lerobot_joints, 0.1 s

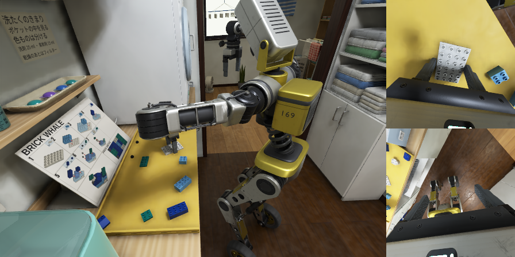R joints 131 43 -94 117 -52 98 -105, 311 -142 290, 0 0 -100, 0 -100 0, 110. L joints 108 69 -124 120 -93 72 121, 362 298 23, 0 0 -100, -95 31 0, 68. Torso joints 391. Base. Camera -214 734 571, 59 -61 -53, -74 -67 -6
{"right_j1.pos": 131.5, "right_j2.pos": 43.3, "right_j3.pos": -94.0, "right_j4.pos": 116.9, "right_j5.pos": -51.9, "right_j6.pos": 98.0, "right_j7.pos": -104.7, "right_grip.pos": 100, "left_j1.pos": 107.6, "left_j2.pos": 69.1, "left_j3.pos": -123.6, "left_j4.pos": 120.0, "left_j5.pos": -93.0, "left_j6.pos": 72.0, "left_j7.pos": 121.4, "left_grip.pos": 62, "t1.pos": 391.3, "forward.pos": 0.0, "left.pos": 0.0, "turn_left.pos": 0.0}

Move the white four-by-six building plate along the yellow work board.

{"right_j1.pos": 131.5, "right_j2.pos": 43.3, "right_j3.pos": -94.0, "right_j4.pos": 116.9, "right_j5.pos": -51.9, "right_j6.pos": 98.0, "right_j7.pos": -104.7, "right_grip.pos": 100, "left_j1.pos": 107.6, "left_j2.pos": 69.2, "left_j3.pos": -123.6, "left_j4.pos": 120.0, "left_j5.pos": -93.0, "left_j6.pos": 72.1, "left_j7.pos": 121.3, "left_grip.pos": 67, "t1.pos": 391.3, "forward.pos": -0.4, "left.pos": 0.0, "turn_left.pos": 0.0}
